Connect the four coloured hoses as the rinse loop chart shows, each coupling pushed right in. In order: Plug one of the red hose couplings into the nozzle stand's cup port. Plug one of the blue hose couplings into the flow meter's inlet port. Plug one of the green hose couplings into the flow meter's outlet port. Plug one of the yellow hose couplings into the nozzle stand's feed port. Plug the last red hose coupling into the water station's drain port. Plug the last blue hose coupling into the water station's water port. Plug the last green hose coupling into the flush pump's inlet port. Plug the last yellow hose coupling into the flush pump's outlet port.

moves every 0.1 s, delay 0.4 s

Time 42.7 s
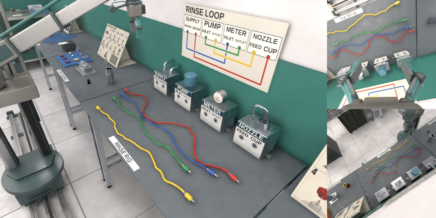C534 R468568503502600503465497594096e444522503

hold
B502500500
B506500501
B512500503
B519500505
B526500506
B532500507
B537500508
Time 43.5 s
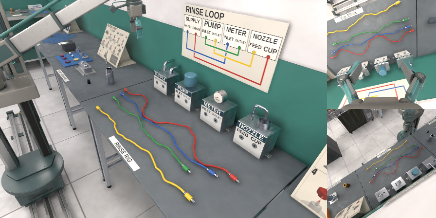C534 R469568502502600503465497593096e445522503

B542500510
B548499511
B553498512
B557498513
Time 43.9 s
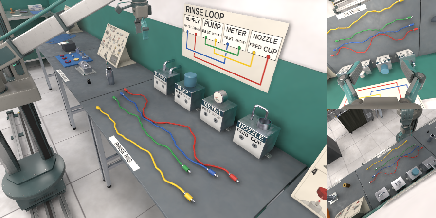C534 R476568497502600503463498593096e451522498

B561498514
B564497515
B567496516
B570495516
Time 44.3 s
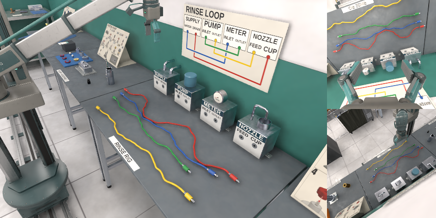C534 R489568487501600503460497592096e464522488

B572493516
B574492517
B575492517
B575491517
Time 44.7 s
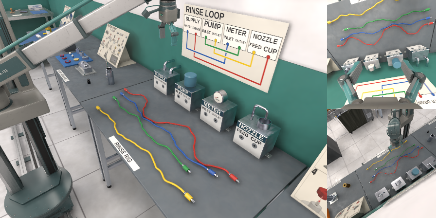C534 R506568476501600503456498590096e480522475

B574490517
B573489517
B571488517
B569488516
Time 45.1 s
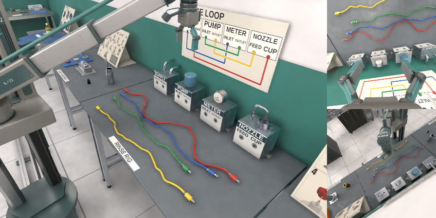C534 R525568461501600503451497587096e499522460

B567488516
B564487515
B561487514
B557488513
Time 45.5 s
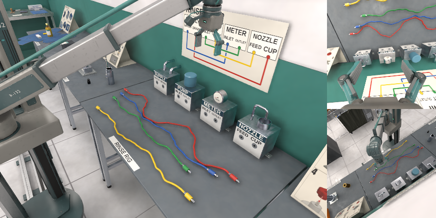C534 R542568447501600504447497585096e517522445

B552488512
B547488511
B542489510
B536490509
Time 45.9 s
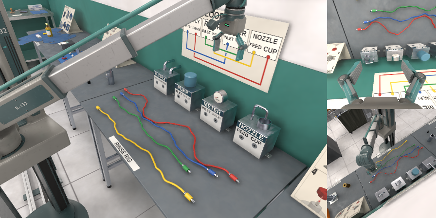C534 R558568435501600504443497582096e533522431

B531492507
B525494506
B519494505
B513496503
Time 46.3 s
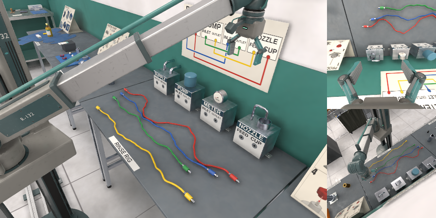C534 R569568426501600504441497580096e545522421

B507498502
hold
hold
hold
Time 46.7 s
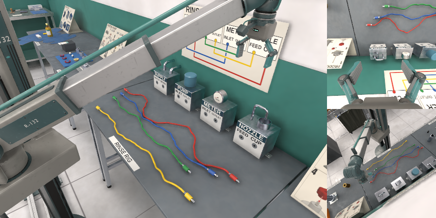C534 R574568421500600504439497579096e551522416

hold
hold
hold
hold
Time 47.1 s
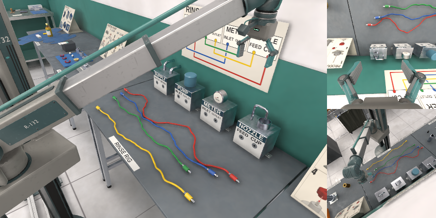C534 R574568421501600504439497579096e552522415

R501510502502494498460
R502520505505488496460
R503528506507478491460
R504528507507471486460
R504527506503467480460
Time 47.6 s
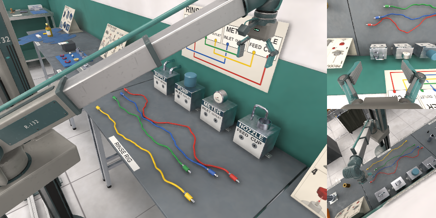C534 R574568421501600504439497579096e552522415

R503526505498467476500
R502526504491469475500
R501525503485472476500
R500523502478474478500
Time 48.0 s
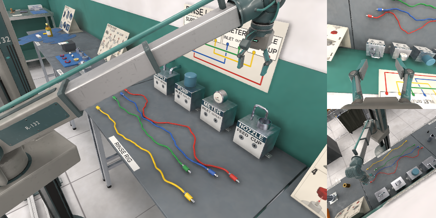C534 R576576423508599511423499563064e549530412

R499522500472476482500
R498521499467478487500
R496520499465481492500
R494519498463483497500
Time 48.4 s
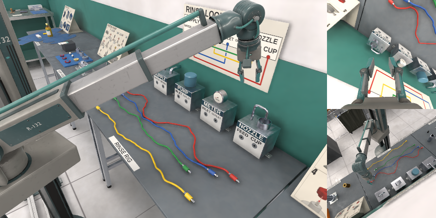C534 R576585425531594511408527528038e536541414

R492517496462485503500
R489515494462487509500
R487514493463489514500
R482519490468491517500
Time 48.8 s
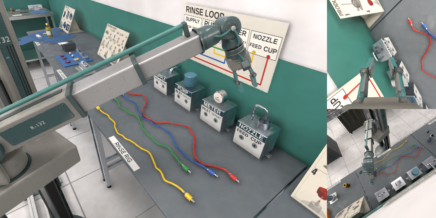C534 R576593425548587489412546488038e526552425

R478528489474494517500
R475541488483497512500
R474551489
R475558491
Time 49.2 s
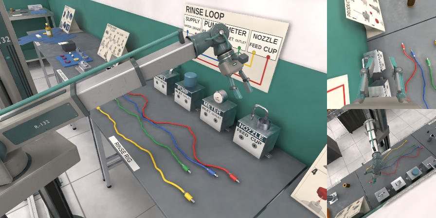C534 R572599423546579458415526455038e524561438

R477560491500500500500
R480562492
R482561491
R487555488
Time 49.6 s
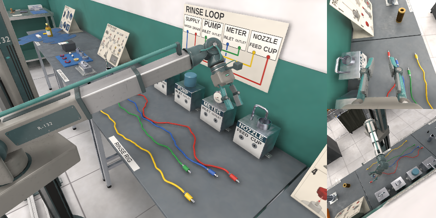C534 R564612419537573442415500447038e521576443

R493546485
R499533485
R503521488
R504511491
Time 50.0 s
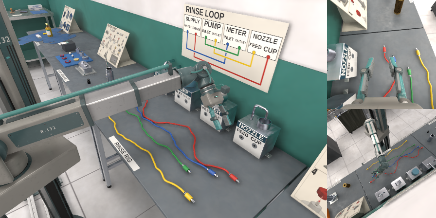C534 R557633416537572442415500447038e513595439

R504506494
hold
hold
hold
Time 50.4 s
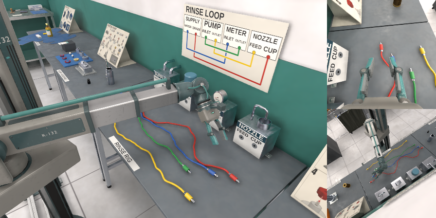C534 R555647411537573442415500447038e511607435

R504507493
R509517485
R516528476500499500500
R520536471500498500500
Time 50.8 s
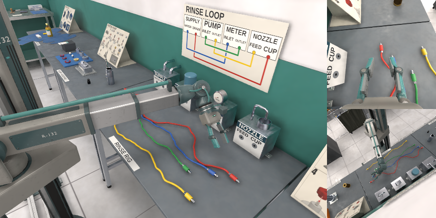C534 R556648409537573442415500447038e512608433

R521540467
R520541468500498500500
R516537474
R511532483
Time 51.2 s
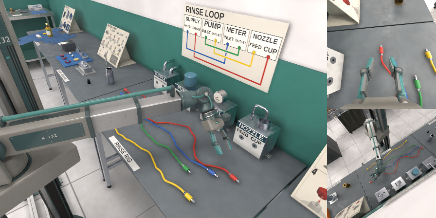C534 R560655403537573442416500446038e514612430

R506524491
R503518496
R501511498
R500506499
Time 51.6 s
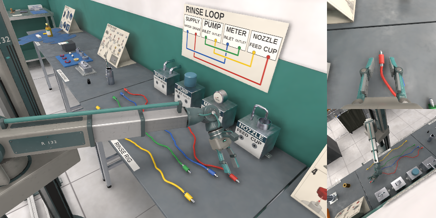C534 R567669393538573443417500445038e520625420

R500503500
hold
R500501500500500500462
hold
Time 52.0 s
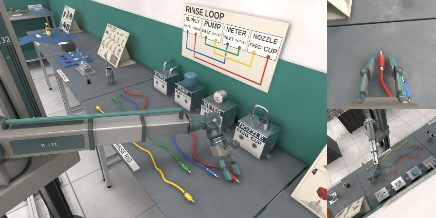C534 R568675391538573443417500444038e522631418

hold
hold
hold
hold
hold
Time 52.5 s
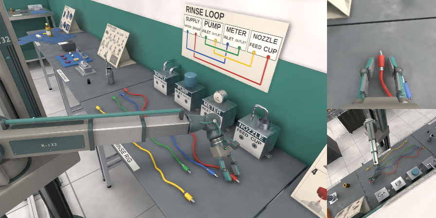C534 R568676391538573443417500444038e522632418

hold
R500494501
R499484502
R498471503
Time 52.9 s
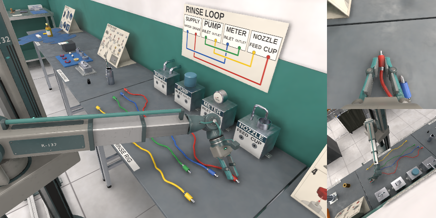C534 R568676391538573443417500444017e522632418

R498461503
R498464503
R499478502
hold
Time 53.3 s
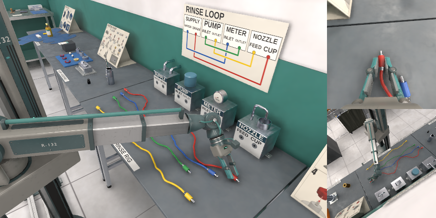C534 R568674391538573443417500444017e522630418

hold
hold
R500499500
hold
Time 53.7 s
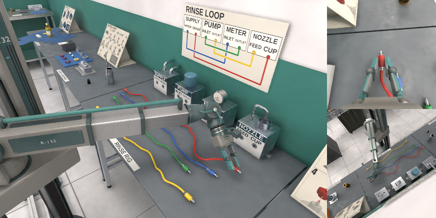C534 R567662392538573443417500444017e521620419

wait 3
R504499504500493500500
R508499507500486500500
R511500510500476500500
R511500510501471500500
R510500510501467500500
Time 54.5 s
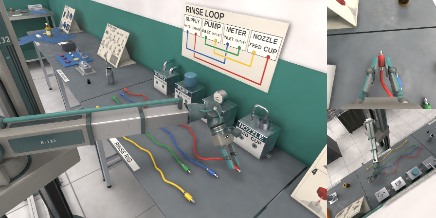C534 R567661392538573443417500444017e521620419

R510499510501466500500
R510500510500465500500
R509500511500465499500
R509500511500465499500
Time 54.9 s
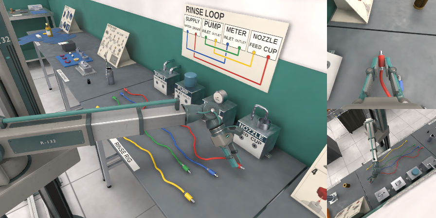C534 R570662395550573454432500426017e517619416

R509500511500465500500
R509500511500465500500
R508501511501465500500
R508501510501465500500
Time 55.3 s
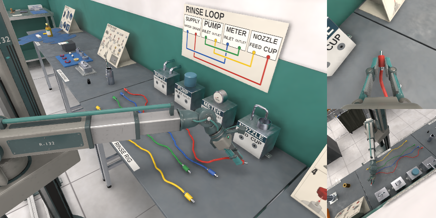C534 R574662399565573478468500405017e513619407

R508501511501465500500
R510503511500465500500
R512504513500467500500
R518505516500477500500
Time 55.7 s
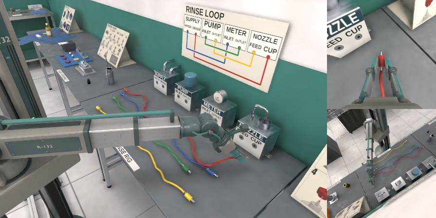C534 R577662403568573507510500401017e513619396

R522506519500488500500
R521505518500496500500
R516503513
R510501508
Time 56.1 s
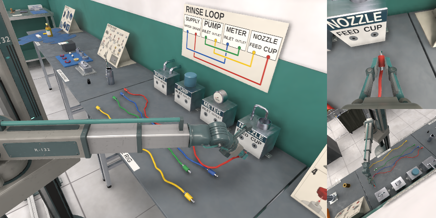C534 R580662407559573534550500413017e522620386

R506500504
R504500503
hold
hold
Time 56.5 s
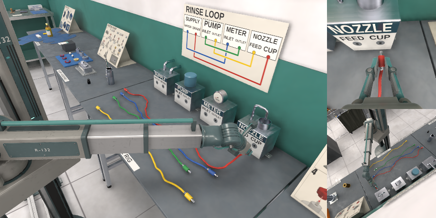C534 R587664413555573540559500419017e531622388

hold
hold
hold
hold
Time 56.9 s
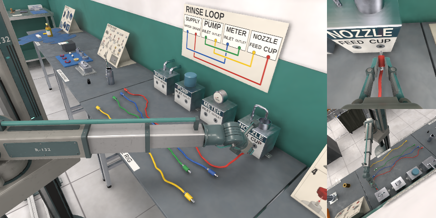C534 R589664414555573540559500419017e533622390

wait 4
R502501503
R505500505
R507500507
R508500506
R509500506
R509500506
R507500505
hold
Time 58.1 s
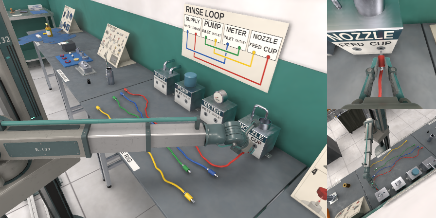C534 R591664416555573540559500419017e534622391

hold
hold
hold
R505501503
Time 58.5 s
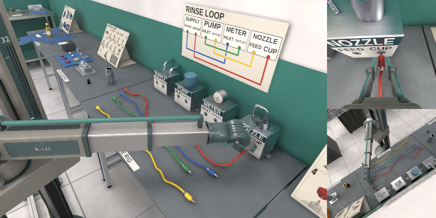C534 R593664418555573540559500419017e537622393

R508501506
R511501508
R511501508
R510501507
hold
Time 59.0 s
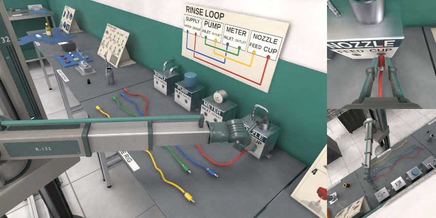C534 R594664418555573540559500419017e537622393

hold
R503501502
R499501499
R498501498
hold
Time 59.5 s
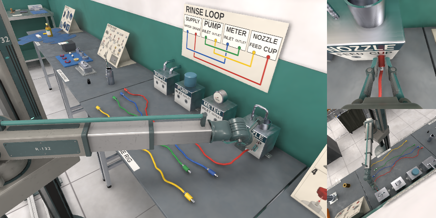C534 R595664419554574540559500419017e540621394

hold
R498500499500500500515
R498500499500500500513
hold
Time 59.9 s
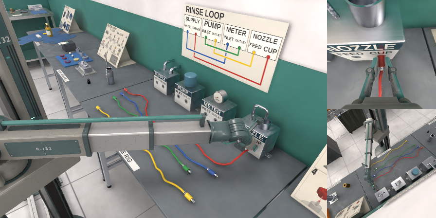C534 R595664419556573540559500419017e538622394

hold
hold
hold
hold
hold
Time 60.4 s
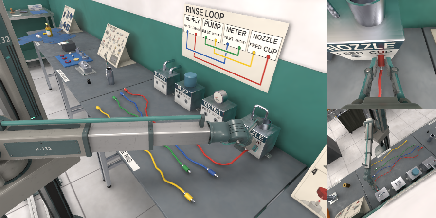C534 R595664419556572540559500419027e538622393

R494490496500500501509
R487480492500501501500
R476471486500507500500
R469470484500515500500
R466476485500524500500
R467484488500530500500
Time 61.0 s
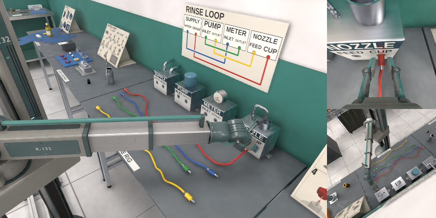C534 R594664418555573540559500419030e538621393

R469492491499534500500
R469497491499535500500
R468499492499535500500
R467501492500535500500
